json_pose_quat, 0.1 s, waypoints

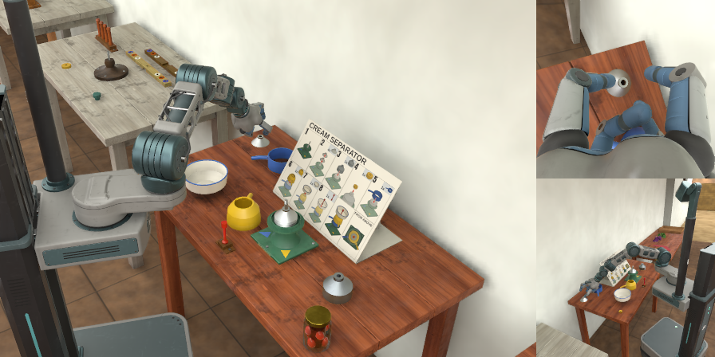R 580 526 72, 41 47 -78, 76 -65 0, 48, tips 0 -35 157, 52 0 157, 0 32 158, 23 0 98. Base. Camera 197 -1358 1216, 18 80 -58, 98 -22 0
{"arm": {"position": [0.580, 0.526, 0.072], "rotation": [0.135, -0.859, -0.393, -0.300], "gripper": 0.048, "thumb": [0.000, -0.035, 0.157], "index": [0.052, 0.000, 0.157], "middle": [0.000, 0.032, 0.158], "ring": [0.023, 0.000, 0.098]}, "base": [0.000, 0.000, 0.000]}

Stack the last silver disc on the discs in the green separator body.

{"arm": {"position": [0.591, 0.538, 0.066], "rotation": [0.139, -0.856, -0.396, -0.302], "gripper": 0.049, "middle": [0.000, 0.033, 0.158], "ring": [0.023, 0.000, 0.099]}}
